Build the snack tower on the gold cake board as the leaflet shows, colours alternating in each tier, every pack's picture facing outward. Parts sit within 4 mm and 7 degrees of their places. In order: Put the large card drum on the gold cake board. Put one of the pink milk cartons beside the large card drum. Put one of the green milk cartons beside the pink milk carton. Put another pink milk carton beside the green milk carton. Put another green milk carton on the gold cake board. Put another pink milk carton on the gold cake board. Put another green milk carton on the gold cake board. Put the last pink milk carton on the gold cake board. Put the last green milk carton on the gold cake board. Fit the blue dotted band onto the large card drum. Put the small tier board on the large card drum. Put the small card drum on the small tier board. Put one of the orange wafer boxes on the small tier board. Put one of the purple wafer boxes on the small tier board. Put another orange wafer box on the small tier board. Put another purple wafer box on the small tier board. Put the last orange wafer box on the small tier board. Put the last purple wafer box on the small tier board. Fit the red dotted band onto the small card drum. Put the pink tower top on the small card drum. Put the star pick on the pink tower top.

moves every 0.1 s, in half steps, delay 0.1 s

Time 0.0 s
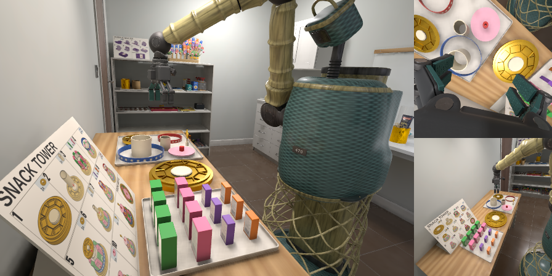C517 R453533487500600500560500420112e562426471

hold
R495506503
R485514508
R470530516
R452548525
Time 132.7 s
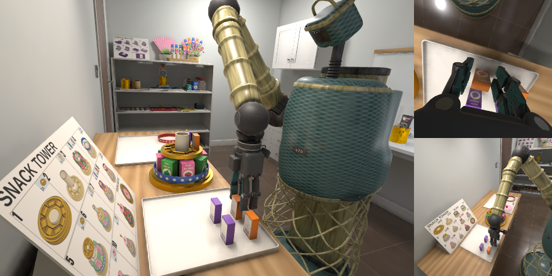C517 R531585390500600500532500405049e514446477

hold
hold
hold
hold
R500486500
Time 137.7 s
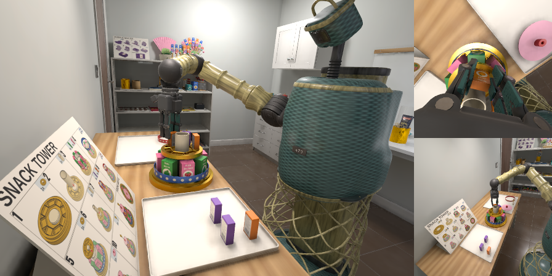C517 R467559461500600500566500575035e484491579

hold
hold
R502492501
R502482501
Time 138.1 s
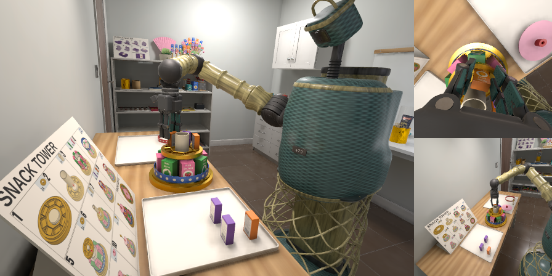C517 R467559461500600500566500575041e484491579

R501466498e503494499
R501448496500498500500e505488497
R509440484500494500500e504476487
R524442466500486500500e502466469
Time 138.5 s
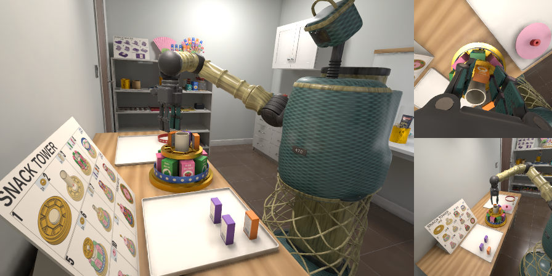C517 R467550460500600500565500576041e485490580

R537464443500478500500e494464448
R547496425502472501500e487466431
R552518418500468500503e481472421
R552528416501468498500e480478418
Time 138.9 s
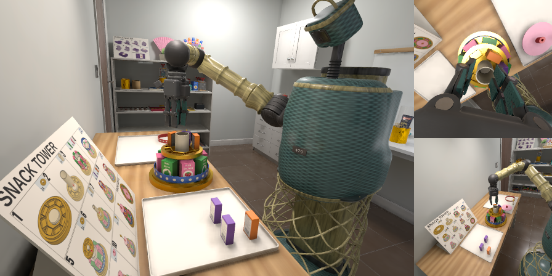C517 R476545447499600500550500586041e483482569

R554532417498468499500e481484414
R552534416498466499500e482488412
R554534417498466499500e483490408
R554534417498468499500e486494407
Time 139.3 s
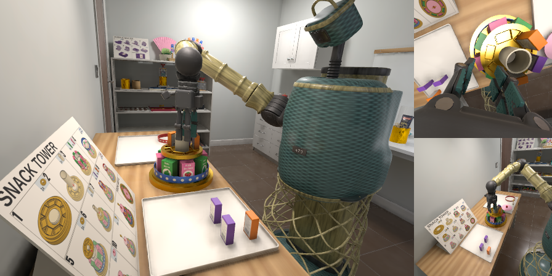C517 R487552429500600501527500596044e480478550

R552534416498466499503e488498406
R552532416498466499500e491502405
R552532416498468499504e493504403
R552532416500468500500e496508402
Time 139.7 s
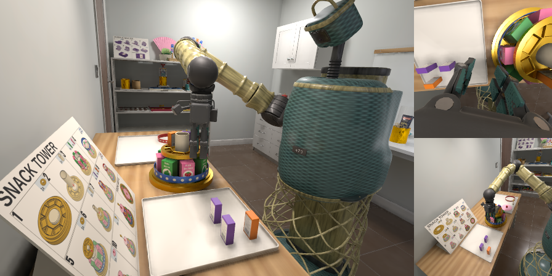C517 R499559411500600500503500600044e477477529

R552532416498468499505e498510401
R554534417498466499500e502514402
R550536424498470499500e504516409
R542538434498474499500e505520420
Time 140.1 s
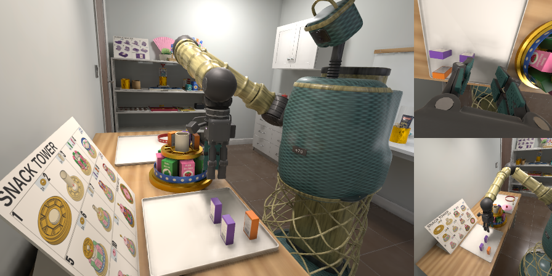C517 R510566393500600501478499598049e477478507

R527534454497482501500e501520444
R513530479
R502520494498498499500
R500512500
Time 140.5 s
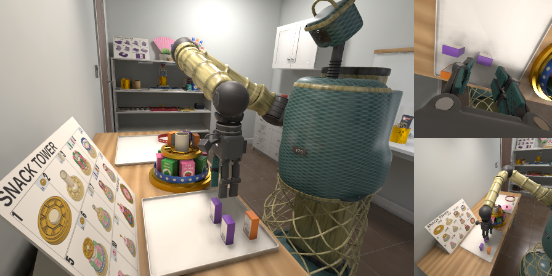C517 R515573385500600500468500595049e478482494

hold
hold
hold
R500508500
R501520498500502500500
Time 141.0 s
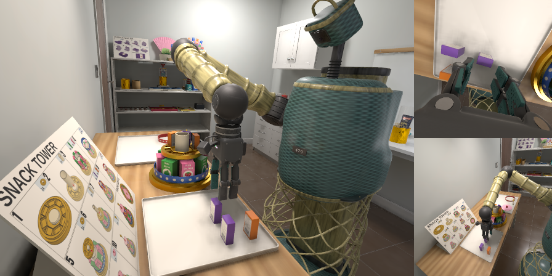C517 R515574385500600500468500595049e477483494

R503536499500504500500
R503546499500504500500
R501536498e495516488
R500522500e496512494
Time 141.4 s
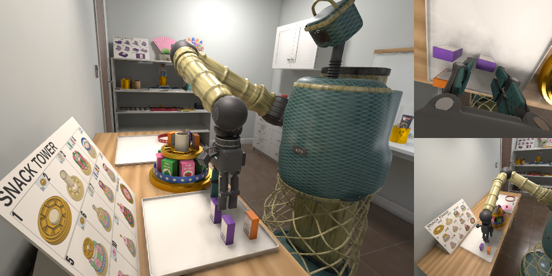C517 R516582384500600500470500595049e477485491

R500512500e497510497
R500506500
R500502500
R500500500500500500484
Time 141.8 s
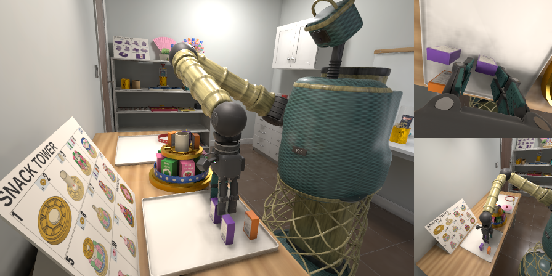C517 R516585384500600500470500595049e476487491

hold
hold
hold
hold
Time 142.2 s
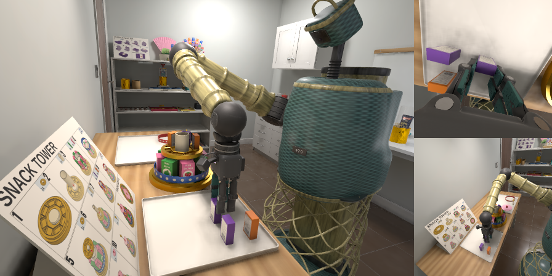C517 R516585384500600500470500595035e476487491

hold
R502486501
R499472502500502500500
R493454508500512500500
R486444518500528500500e507470532
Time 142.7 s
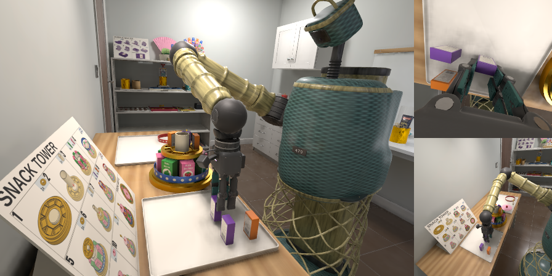C517 R516582384500600500471500596035e477486492

R473446533500550500500e506466548
R460456546500570500500e508464559
R454462552502578501500e511462564
R454462552502580501500e513462565
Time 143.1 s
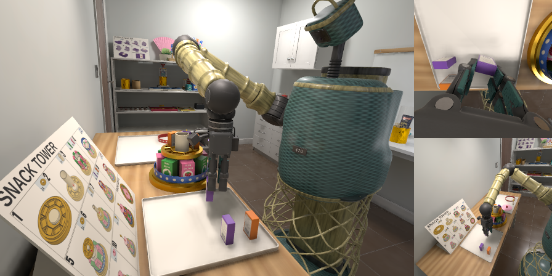C517 R510571391500600500506500600035e478478502

R456462551500580500500e515462564
R456462553500580500500e517464564
R454462552502580501500e520466561
R454464550502580501500e523466558
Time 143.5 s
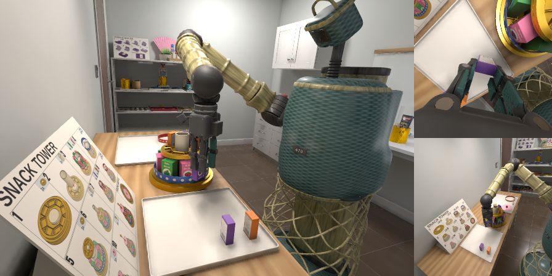C517 R500563403500600499562500579035e481470517

R454464550500580500500e523468558
R454462552500580500500e526466557
R454462552502580501500e527468553
R456462551502580501500e528470549
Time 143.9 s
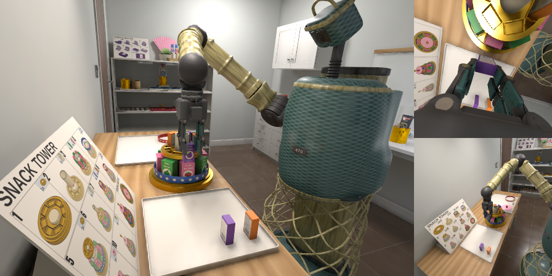C517 R489555414500600499596500529035e486463530

R456462553502582501500e530470550
R454462552502580501500e533470546
R454464552502580501500e535472543
R456464551502580501500e535472541
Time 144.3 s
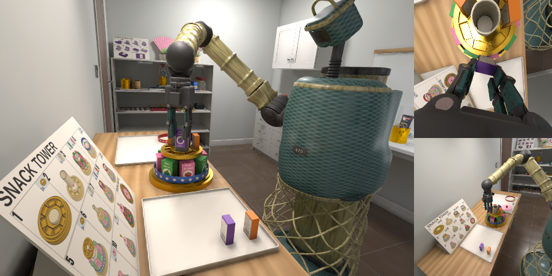C517 R479547426500600499595500469035e492457541

R454462550502580501500e535472536
R454464550500578500500
R460484546500572500500
R466506540502562501500e520484515
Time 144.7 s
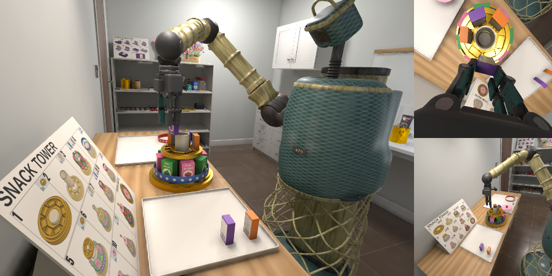C517 R469539437500600499561499421035e500452550

R477536524502540501500e503498503
R490558511502518501500e490508493
R497554503
R501534498
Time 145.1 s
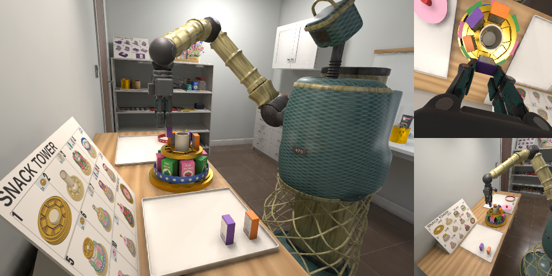C517 R464545443500600500533500405035e501451551

R503516499
R502508501
hold
hold
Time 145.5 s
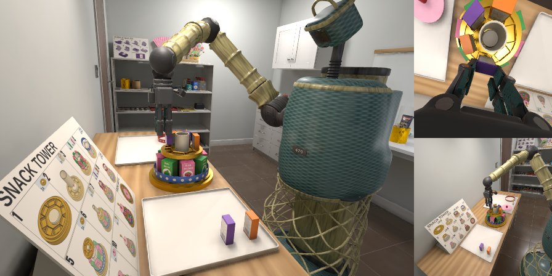C517 R464551443500600500533500405035e500451550

hold
hold
R500508500
R500516500
R500526500
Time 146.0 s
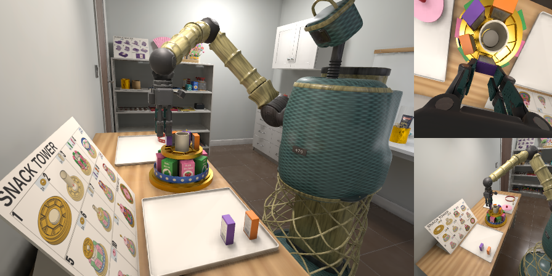C517 R464552443500600500533500405035e500452550

R500530500500502500500e489510496
R500526500
R500518500
R501510498
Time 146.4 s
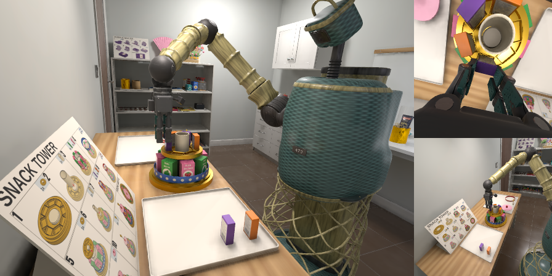C517 R464558443500600500532500405035e498453549

hold
hold
hold
R502502501500500500506
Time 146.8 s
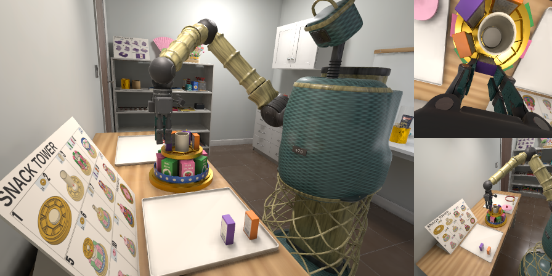C517 R464558443500600500532500405035e497453548

hold
hold
hold
R501492498
R501480498
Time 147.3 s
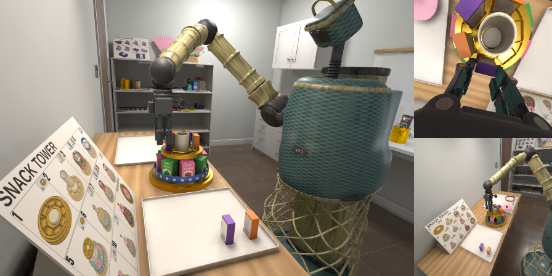C517 R464559443500600500532500405041e497454548

R503464499499498502500
R505448497499496502500e513490513
R516446484500482500500
R531456468501460498500
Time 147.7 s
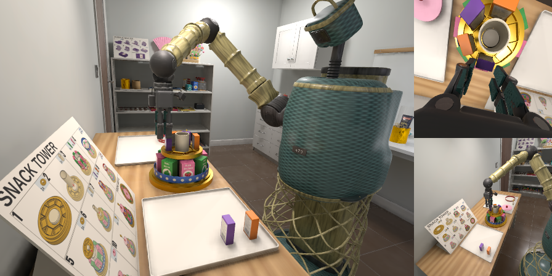C517 R464551443499600500533500406041e500452550

R548478450500440500500e488506477
R559502441500428500500e477514465
R564518439500424500503e472518457
R564524437500422500500e472520451
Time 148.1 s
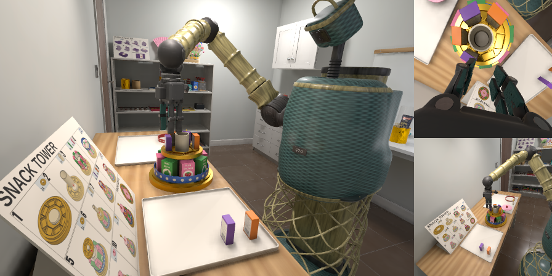C517 R474546433500600500568500427041e498452546

R564524437500422500500e473522447
R564524437500420500500e472522445
R564524437499420497500e473522441
R564524437499422497500e476524438
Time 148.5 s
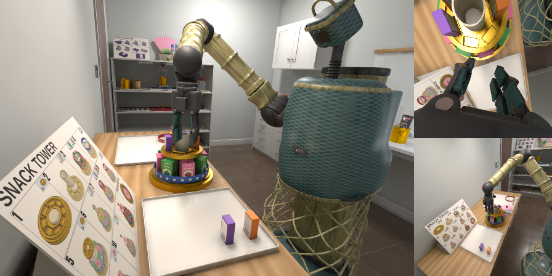C517 R488551420499600501597501478044e492457534

R564522437500422500500e478526436
R566522437500422500500e480526433
R564524437499422497503e480526431
R564524437499422497500e483528427
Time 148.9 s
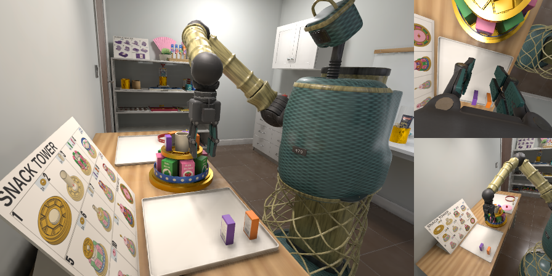C517 R502556406499600501593501536044e487461519

R564524437498422499500e486532426
R564524437498420499500e488534425
R564522437498422499500e491534424
R564522437500422500500e494536420
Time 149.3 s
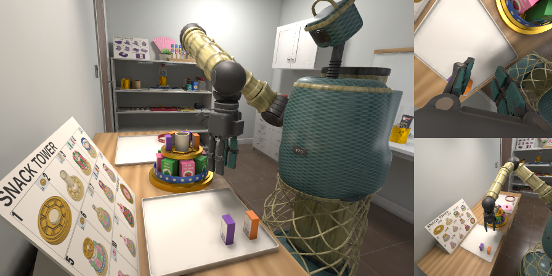C517 R516561392500600500556500583047e485468503

R564524437500422500500e498536420
R564524437498420499503e502538421
R558526443499428497500e503538425
R549530453500440500500e504536436
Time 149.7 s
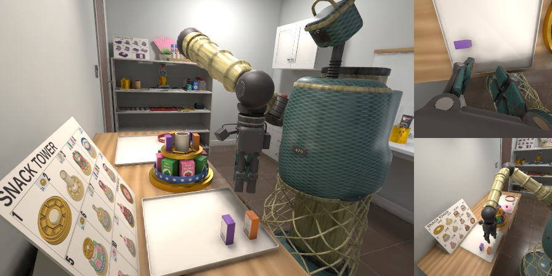C517 R530566378500600500500500600047e484476484

R534530465498458499500
R518526483498478499500
R503516497
R500512500
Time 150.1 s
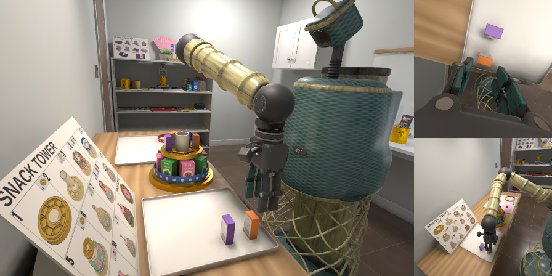C517 R537573371500600500468500595050e485482474

R500506500
hold
hold
R500508500
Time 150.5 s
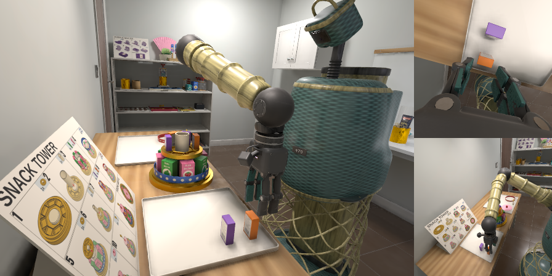C517 R538574371500600500467500595050e485482473

R501520498500502500500
R503536499
R500544500500502500500e494522487
R500538500e493522489
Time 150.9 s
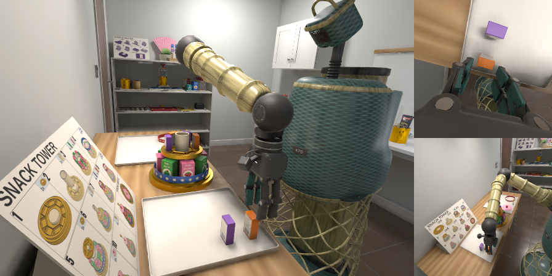C517 R538579371500600500468500595050e485484472

R500524500
R502512501
hold
R500502500
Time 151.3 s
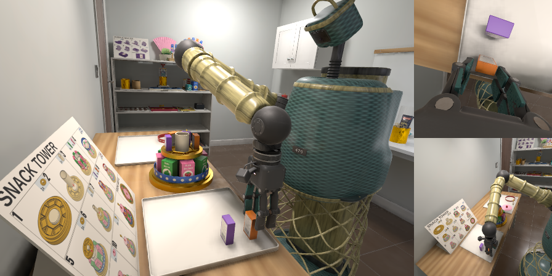C517 R538584371500600500469500595050e484487471

R500502500500500500483
hold
hold
hold
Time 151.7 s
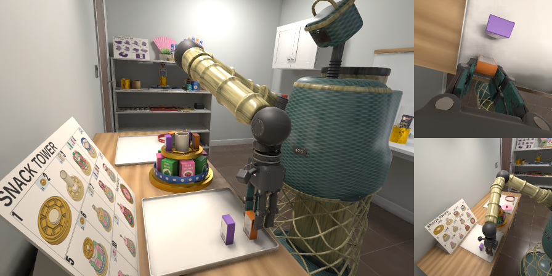C517 R538585371500600500469500595035e484487470

hold
hold
R500486500
R499472502500502500500
R491456510500510500500e501478523
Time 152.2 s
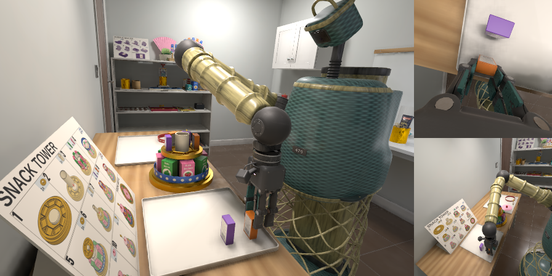C517 R538584371500600500469500595035e484486471

R478446522500522500500e497472541
R456448545500542500500e492464565
R440458563500560500500e488464584
R431464570500568500500e489464593
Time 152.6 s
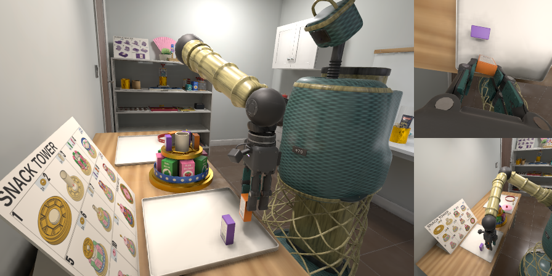C517 R533574376500600500486500599035e483480480

R429466572502570501500e495464593
R429462570502570501500e500464592
R431462570500570500500e502468593
R429464572500570500500e505470594
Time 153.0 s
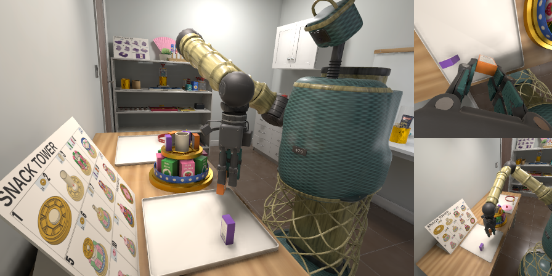C517 R517566391500600500537500593035e482473500

R429464572502570501500e509474589
R429464570502570501500e512476586
R429464570502570501500e515478585
R429462572502570501500e517480583
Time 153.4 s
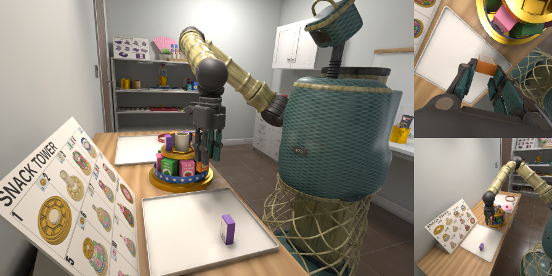C517 R502558406500600499579500562035e483467521

R429462570502570501500e519482579
R432464568502568501500e520484574
R435468565502566501500e520486567
R444478556502556501500e516492554
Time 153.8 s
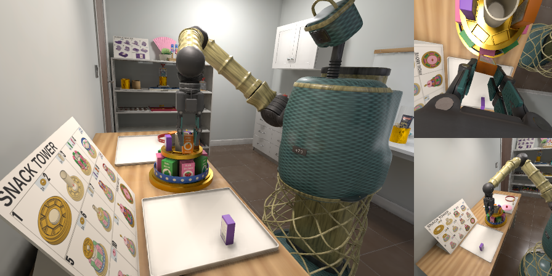C517 R487550422500600500599500514035e487464539

R457490541502542501500
R476506522502522501500
R491516508501508503500
R497516501
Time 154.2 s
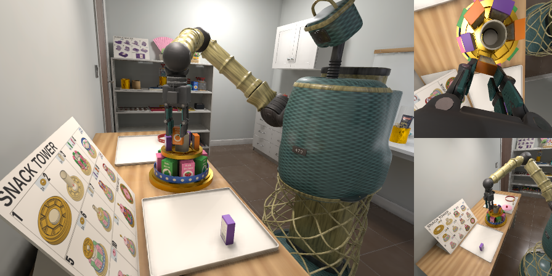C517 R477548431501600500598499482035e489463548

R500508500
R500502500500500500500
hold
hold
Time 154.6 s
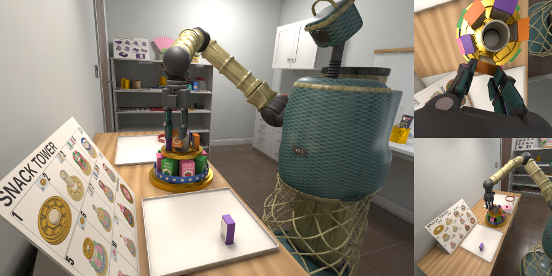C517 R477550432500600500598500481035e489463548

hold
R503508499
R503518499500502500500
R502526501
R502530501
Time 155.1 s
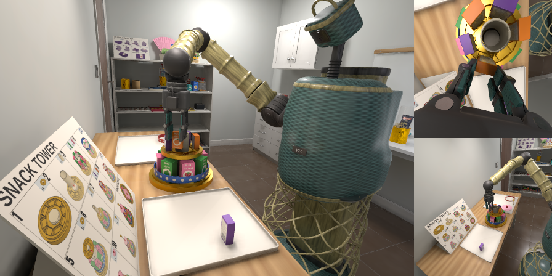C517 R477552432500600500598500480035e489463547

R502526501e490512497
R501518498
R501508498
R501504498
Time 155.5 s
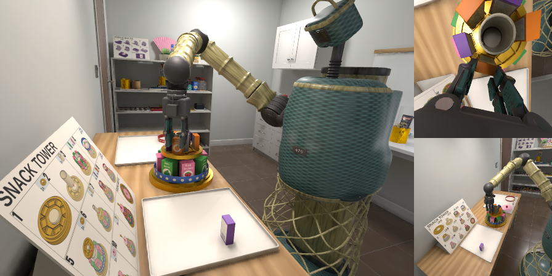C517 R477558432500600500598500480035e487465546

hold
R500500500
hold
hold
R502500501500500500506
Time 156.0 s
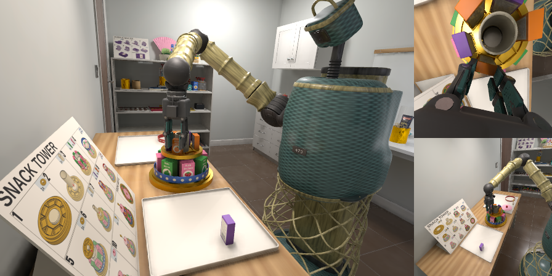C517 R477559432500600500598500480035e487465546

hold
hold
R501498498
R501496498
